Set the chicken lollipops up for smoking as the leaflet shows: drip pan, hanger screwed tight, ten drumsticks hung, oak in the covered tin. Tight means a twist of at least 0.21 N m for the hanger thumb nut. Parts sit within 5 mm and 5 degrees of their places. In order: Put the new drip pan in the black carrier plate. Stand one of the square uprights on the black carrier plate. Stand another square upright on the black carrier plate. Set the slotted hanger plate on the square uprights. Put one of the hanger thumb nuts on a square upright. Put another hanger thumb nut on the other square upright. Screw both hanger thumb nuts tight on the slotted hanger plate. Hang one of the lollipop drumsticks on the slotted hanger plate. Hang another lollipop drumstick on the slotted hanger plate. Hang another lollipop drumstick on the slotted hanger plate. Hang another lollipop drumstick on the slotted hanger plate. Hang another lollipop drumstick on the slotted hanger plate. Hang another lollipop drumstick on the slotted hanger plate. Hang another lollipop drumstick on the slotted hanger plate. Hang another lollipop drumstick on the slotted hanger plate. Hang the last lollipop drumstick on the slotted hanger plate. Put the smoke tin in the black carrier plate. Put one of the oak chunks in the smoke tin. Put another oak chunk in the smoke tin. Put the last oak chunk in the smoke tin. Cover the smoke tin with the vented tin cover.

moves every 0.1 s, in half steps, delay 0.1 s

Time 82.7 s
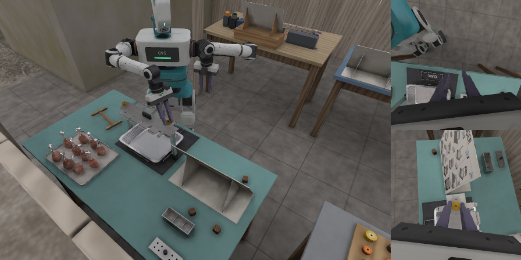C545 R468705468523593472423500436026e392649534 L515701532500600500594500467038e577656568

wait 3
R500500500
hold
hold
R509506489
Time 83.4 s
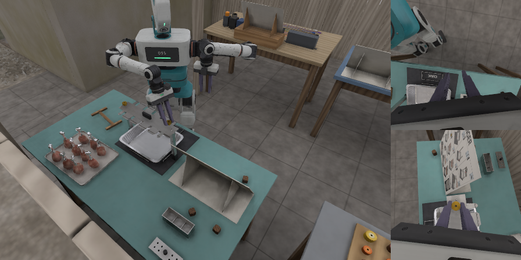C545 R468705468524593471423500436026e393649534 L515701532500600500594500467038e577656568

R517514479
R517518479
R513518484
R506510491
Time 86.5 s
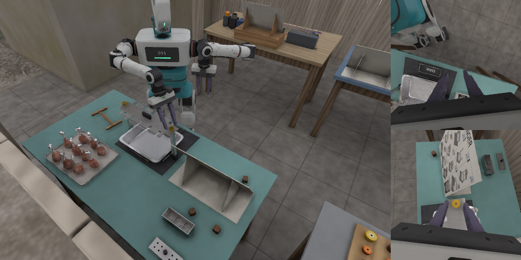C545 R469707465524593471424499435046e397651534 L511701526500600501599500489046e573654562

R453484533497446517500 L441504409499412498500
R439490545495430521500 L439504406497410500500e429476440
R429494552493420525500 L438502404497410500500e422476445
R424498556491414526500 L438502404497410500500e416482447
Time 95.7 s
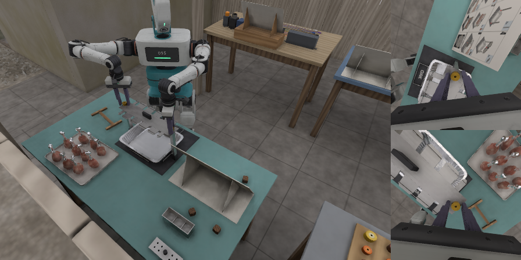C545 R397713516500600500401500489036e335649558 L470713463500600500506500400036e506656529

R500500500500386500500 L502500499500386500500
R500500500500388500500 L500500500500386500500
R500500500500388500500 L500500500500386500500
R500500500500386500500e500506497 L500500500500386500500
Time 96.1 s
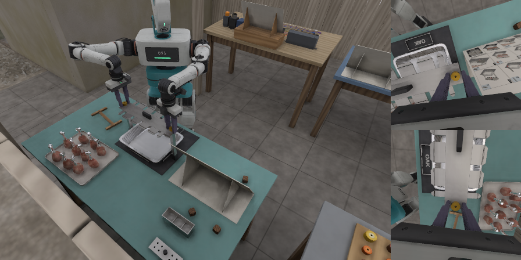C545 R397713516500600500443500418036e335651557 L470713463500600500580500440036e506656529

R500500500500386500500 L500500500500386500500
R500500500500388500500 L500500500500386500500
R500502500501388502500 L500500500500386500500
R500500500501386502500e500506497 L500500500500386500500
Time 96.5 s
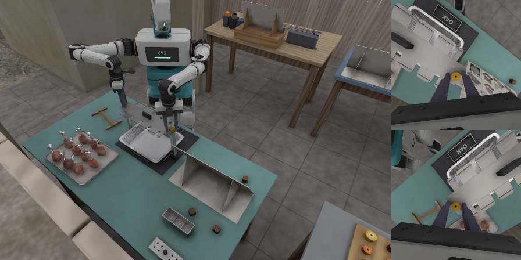C545 R397713516500600500526500403036e334653556 L471713463500600500597500523036e506656529

R500500500500386500500 L500500500500386500500
R500498500500388500500 L500498500500386500500
R500500500500388500500 L500500500500386500500
R500502500500386500500e500504500 L500500500500384500500
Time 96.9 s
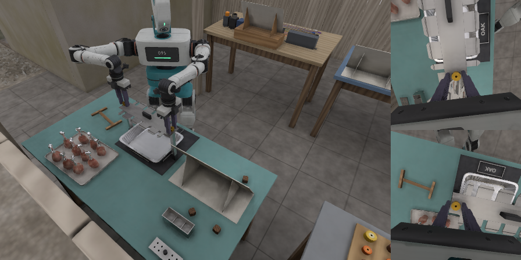C545 R397713516500600500594500467036e334656556 L470713463500600500535500594036e506655529

R500500500500386500500 L500500500500384500500e498492501
R500500500500388500500 L500500500500386500500
R500500500500396500500 L500500500500394500500
R500500500500434500500 L500500500500434500500
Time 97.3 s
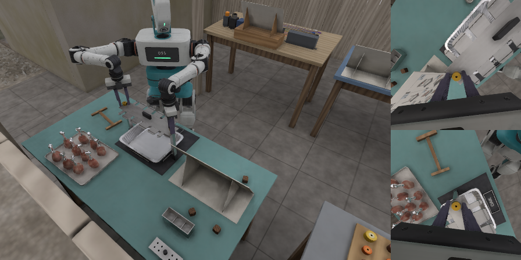C545 R397713516500600500587500549036e334658556 L470713463500600500451500587036e506654529

hold
hold
hold
R500500500500500500464 L500500500500500500464
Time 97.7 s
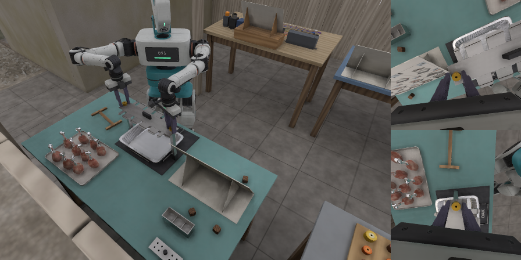C545 R397713516500600500576500565036e334658555 L470713463500600500436500577036e506654529

hold
hold
hold
hold
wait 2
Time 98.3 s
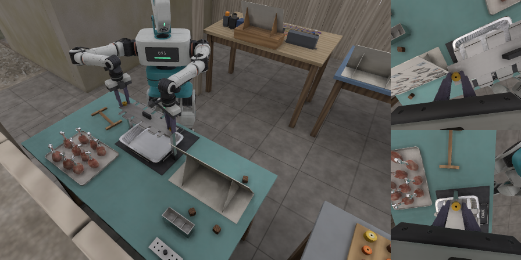C545 R397713516501600500576500565036e334658555 L470713463500600499436500577026e506654529

hold
hold
hold
R500500500500526500500 L500500500502526499500
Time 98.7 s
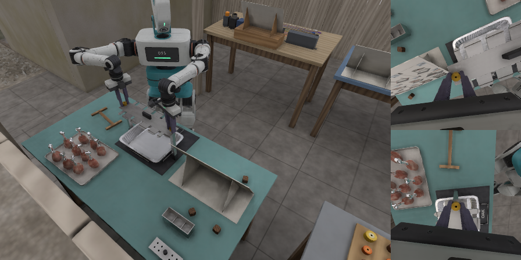C545 R397713516501600500576500565026e334658556 L470713463500600500436500577026e506654529

R500500500500572500500 L500500500502572499500
R500500500500602500500 L498500501500604500500
R500500500501612502500e501486502 L500500500500614500500
R500500500500614500500 L500500500500614500500
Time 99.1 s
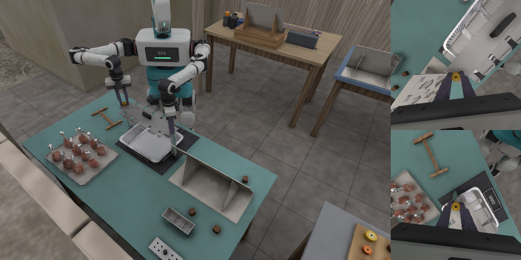C545 R397713516500600500599500514025e334657556 L470713463500600500488500599026e506654529

R500500500500612500500 L500500500500614500500
R500500500500612500500 L500500500500614500500
R500500500500614500500e501490502 L500500500500614500500
R500500500500614500500 L500500500500616500500
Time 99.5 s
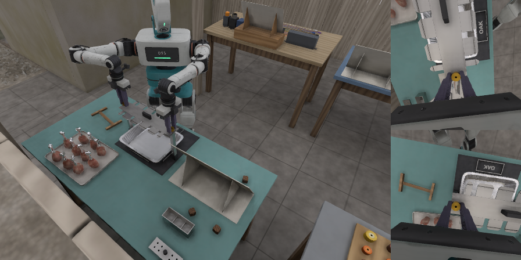C545 R397713516500600500567500426025e335655556 L470713463500600500576500566026e506655529

R500500500500614500500e501484504 L500500500500616500500
R500500500500614500500 L500500500500614500500
R500500500500612500500 L500500500500614500500
R500500500500612500500 L500500500500614500500
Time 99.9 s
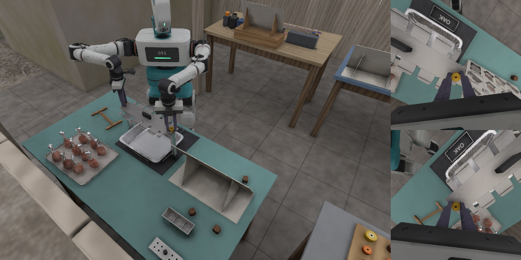C545 R397713516499600500488500401025e335652557 L471713463500600500599500484026e507655529

R500500500500614500500 L500502500500614500500
R500500500500614500500e501484504 L500502500502616499500
R500500500500614500500 L500502500502616499500
R500500500500614500500 L500500500500614500500
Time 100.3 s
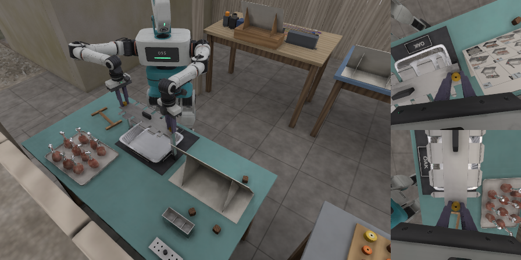C545 R397713516500600501423500437025e335650557 L471713464500600500560500420026e506656529

R500500500500612500500 L499500498500614500500
R500500500500612500500e501486504 L499500498500616500500
R500500500500614500500 L500500500500616500500
R500500500498614501500 L500500500500614500500
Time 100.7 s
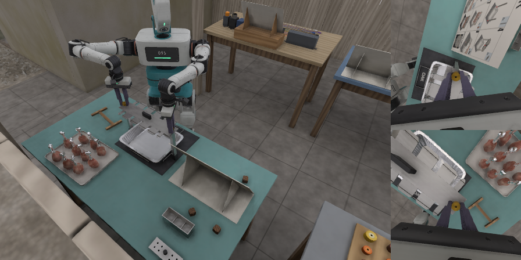C545 R397713516500600501404500528025e335647558 L470713463500600500466500406025e506656529

R500500500498614501500 L500500500500614500500
R499500498500614500500e503484505 L500500500500614500500
R499500498500612500500 L500500500500614500500
R500500500498612501500 L500500500500614500500
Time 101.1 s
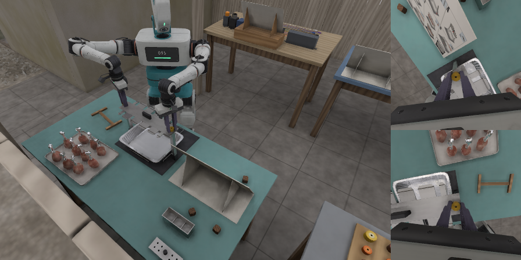C545 R397713516501600501450500586025e335645559 L470713463500600500411500455025e506656529

R500500500498614501500 L500500500500616500500
R499500498500588500500e505484504 L500500500500590500500
R499500498500542500500 L500500500500542500500
hold
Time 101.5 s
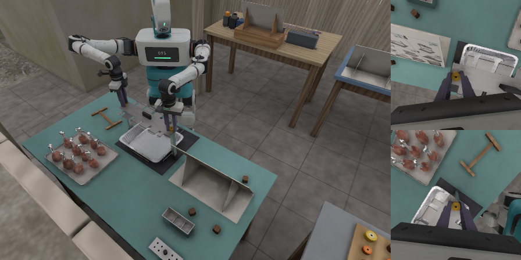C545 R397713516501600500518500598025e336642560 L470713464500600500403500525025e506656529

R500500500
hold
R500500500498500501511 L500500500500500500511
hold
hold
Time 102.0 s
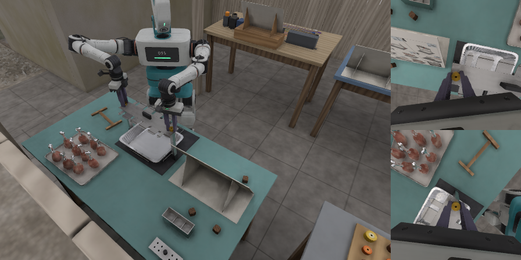C545 R397713516500600500520500598035e336642560 L470713464500600500404500527037e506657529

hold
R500500500500474500500 L500500500500474500500
R500500500500428500500 L500500500500428500500
R500500500500396500500 L499500498500396500500
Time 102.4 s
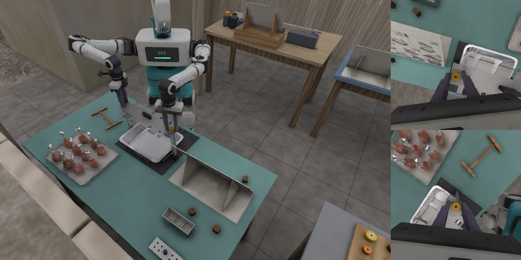C545 R397713516500600500504500600036e336642560 L470713464500600500401500511036e506656529

R500502500501388502500 L499500498500386500500
R500502500500388500500e499510496 L500500500500386500500
R500500500500388500500 L500500500500386500500
R500498500500386500500 L500500500500384500500
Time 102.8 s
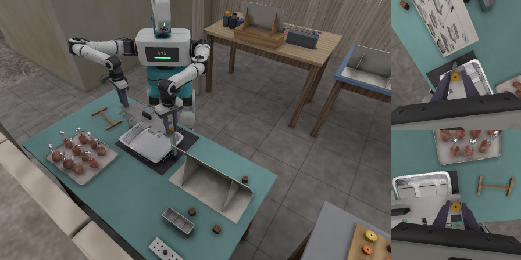C545 R397713516500600500421500561036e335646558 L470713463500600500434500425036e506656529

R500500500500386500500 L500500500500384500500
R500502500500388500500e499508498 L500500500500386500500
R500500500500388500500 L500500500500386500500
R500498500500386500500 L500500500499386498500
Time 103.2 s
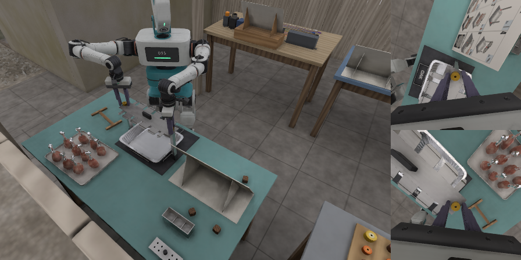C545 R397713516500600500400500490036e335648558 L470713463500600500505500400036e506656529

R500500500500386500500 L500500500499386498500
R500502500500386500500 L500500500500386500500
R500500500500388500500e499508498 L502500499498386501500
R500500500500388500500 L500500500500386500500
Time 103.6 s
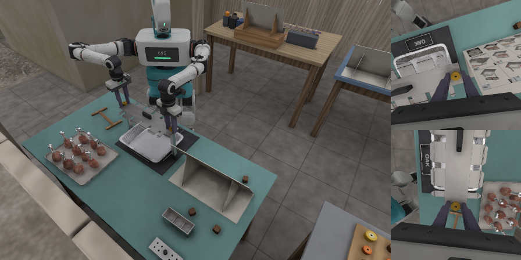C545 R397713516500600500443500418036e335651557 L470713463500600500580500440036e506656529

R500500500500386500500 L500500500500386500500
R500500500500386500500e500508497 L498500501500384500500
R500500500500388500500 L500500500500384500500
R500500500500388500500 L500500500500386500500
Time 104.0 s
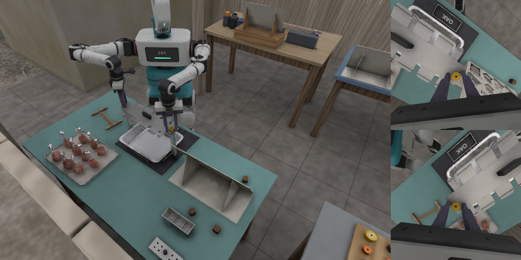C545 R397713516500600500526500403036e335653557 L470713463500600500597500523036e506656529

R500502500501386502500 L500500500500386500500
R500500500501386502500e500504497 L500500500500386500500e501488502
R500500500500388500500 L502500499500386500500
R500500500500388500500 L500498500500386500500
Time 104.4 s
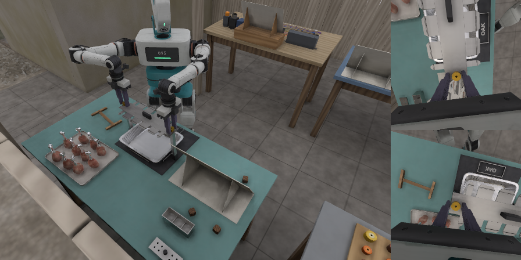C545 R397713516500600500590500457036e335655556 L471713463500600500545500589036e506655529

R500500500500386500500 L498500501500386500500
R500500500500386500500e502502499 L500500500500386500500
R500500500500388500500 L503500500500384500500
R500500500500414500500 L501500502500410500500
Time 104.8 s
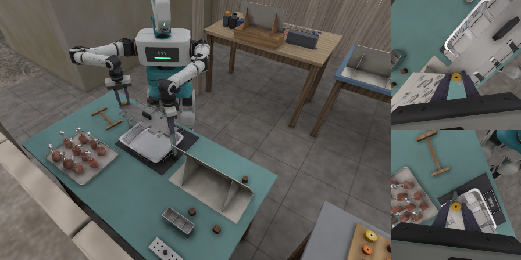C545 R397713516500600500591500540036e334657556 L470713463500600500461500592036e506654529

R500500500500458500500 L498500501500458500500
hold
L500500500
hold
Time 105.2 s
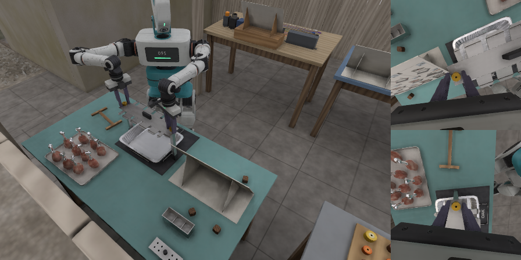C545 R397713516501600500576500565036e334658556 L470713463500600500435500576036e506654529

R500500500500500500464 L500500500500500500464
hold
hold
hold
hold
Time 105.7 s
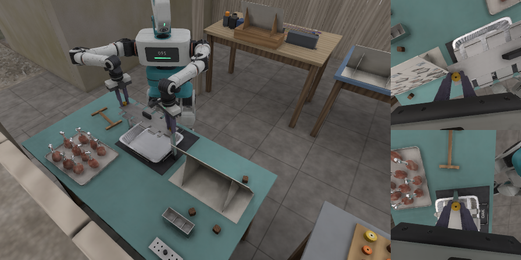C545 R397713516501600500576500565026e334658556 L470713463500600500435500576027e506654529

hold
R500500500500526500500 L500500500500526500500
R500500500500572500500 L500500500502572499500
R500500500500602500500 L500500500502604499500
R499500498501612502500e500486503 L500500500500614500500
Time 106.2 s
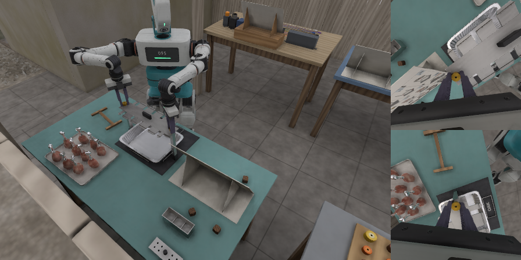C545 R397713516500600500597500524025e334658556 L470713463500600500477500597027e505654529

R500500500501614502500 L502500499500616500500
R500500500500614500500 L502500499500614500500
R498500501500614500500 L500500500500614500500
R500500500500614500500e501488502 L500500500500614500500
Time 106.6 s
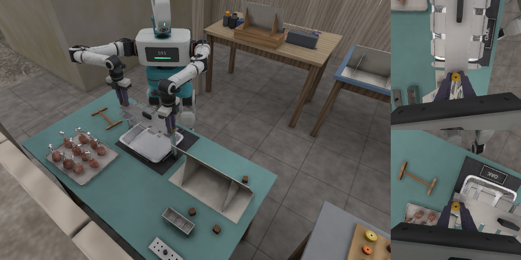C545 R397713516500600500581500442025e334655556 L470713463500600500560500580027e506655529

R500500500500612500500 L500500500500616500500
R500500500500612500500 L500500500500616500500
R500500500500614500500 L500500500500614500500
R500500500500614500500e502484503 L500500500500614500500
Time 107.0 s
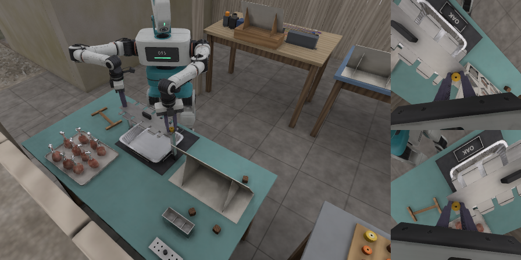C545 R397713516500600500519500402025e334654556 L471713463500600500599500516027e506655529

R500500500500614500500 L500500500500614500500
R500500500500614500500 L500500500500614500500
R500500500500612500500 L500500500500616500500
R500500500500612500500e501486504 L500500500500616500500
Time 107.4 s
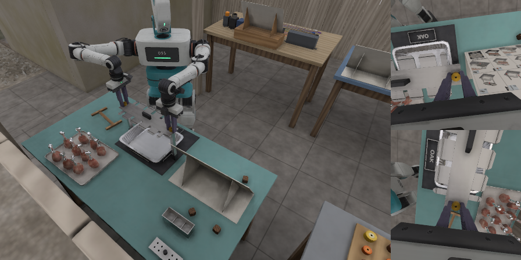C545 R397713516500600500438500422025e335651557 L470713464500600500576500435027e506655529

R500500500500614500500 L500500500500614500500
R502500499500614500500 L500500500499614498500
R502500499500614500500 L499500498499614498500
R500500500500614500500e501486504 L499500498500616500500
